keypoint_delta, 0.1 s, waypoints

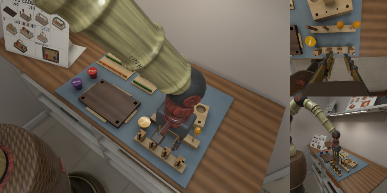R 91 552 239, 0 100 0, 81 0 -59, 38. Base. Camera 695, 2 79 61, 100 -3 0

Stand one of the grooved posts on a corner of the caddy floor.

R503512497500499501499499500 B501500500
